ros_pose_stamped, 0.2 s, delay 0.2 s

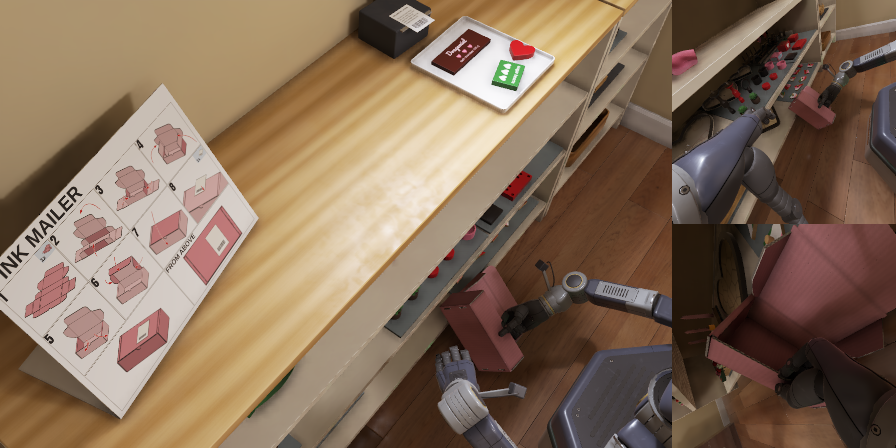R 471 -36 168, 10 99 6, 58 -1 -81, 0, tips 13 38 124, 23 49 125, 2 51 124, -10 42 56, -22 42 51. L 403 296 443, -20 -19 -96, -71 71 1, 96, tips 15 36 106, 21 -130 107, 4 -130 108, -13 -131 104, -31 -125 83. Base. Camera 230 976 1816, 38 -49 -79, -78 -63 1
right_pose: {position: {x: 0.4715, y: -0.0355, z: 0.1679}, orientation: {x: -0.661, y: -0.176, z: -0.258, w: 0.682}}
right_gripper: {position: 0.0000}
right_thumb: {thumb_x: 0.0130, thumb_y: 0.0377, thumb_z: 0.1240}
right_index: {index_x: 0.0229, index_y: 0.0486, index_z: 0.1251}
right_middle: {middle_x: 0.0018, middle_y: 0.0507, middle_z: 0.1235}
right_ring: {ring_x: -0.0101, ring_y: 0.0422, ring_z: 0.0563}
right_little: {little_x: -0.0218, little_y: 0.0416, little_z: 0.0513}
left_pose: {position: {x: 0.4032, y: 0.2964, z: 0.4431}, orientation: {x: 0.380, y: -0.915, z: 0.049, w: 0.127}}
left_gripper: {position: 0.0960}
left_thumb: {thumb_x: 0.0149, thumb_y: 0.0364, thumb_z: 0.1059}
left_index: {index_x: 0.0207, index_y: -0.1299, index_z: 0.1070}
left_middle: {middle_x: 0.0038, middle_y: -0.1304, middle_z: 0.1080}
left_ring: {ring_x: -0.0128, ring_y: -0.1305, ring_z: 0.1040}
left_little: {little_x: -0.0309, little_y: -0.1253, little_z: 0.0830}
base: {forward: 0.0000, left: 0.0000, turn_left: 0.000}

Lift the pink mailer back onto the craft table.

right_pose: {position: {x: 0.4378, y: -0.0356, z: 0.2186}, orientation: {x: -0.658, y: -0.180, z: -0.258, w: 0.684}}
right_thumb: {thumb_x: 0.0190, thumb_y: 0.0681, thumb_z: 0.1097}
right_index: {index_x: 0.0190, index_y: 0.0344, index_z: 0.1183}
right_middle: {middle_x: 0.0050, middle_y: 0.0408, middle_z: 0.1178}
right_ring: {ring_x: -0.0101, ring_y: 0.0429, ring_z: 0.0557}
right_little: {little_x: -0.0211, little_y: 0.0408, little_z: 0.0520}
left_pose: {position: {x: 0.4032, y: 0.2963, z: 0.4432}, orientation: {x: 0.380, y: -0.915, z: 0.049, w: 0.127}}
left_thumb: {thumb_x: 0.0150, thumb_y: 0.0368, thumb_z: 0.1063}
left_index: {index_x: 0.0207, index_y: -0.1301, index_z: 0.1068}
left_middle: {middle_x: 0.0038, middle_y: -0.1304, middle_z: 0.1079}
left_ring: {ring_x: -0.0129, ring_y: -0.1306, ring_z: 0.1040}
left_little: {little_x: -0.0308, little_y: -0.1255, little_z: 0.0828}
